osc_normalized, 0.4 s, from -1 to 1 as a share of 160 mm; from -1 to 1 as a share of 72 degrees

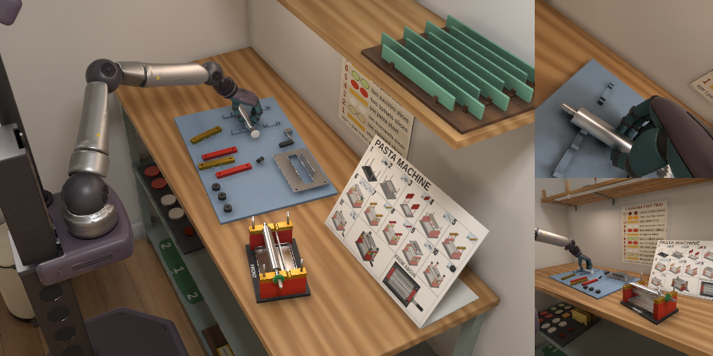R 663 302 35, 1 0 -100, 99 -11 1, 22, tips 15 27 124, 21 64 125, 4 65 126, -13 64 122, -28 64 109. Base. Camera -47 -1334 1290, 33 68 -65, 90 -44 -1

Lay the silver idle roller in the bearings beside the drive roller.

[-0.003, -0.003, 0.109, 0.000, 0.000, 0.000, 0.90, 0.010, 0.105, -0.044, -0.004, -0.057, -0.018, 0.000, -0.028, -0.014, 0.000, 0.000, 0.000, 0.000, 0.000, 0.000, 0.000, 0.000, 0.000]
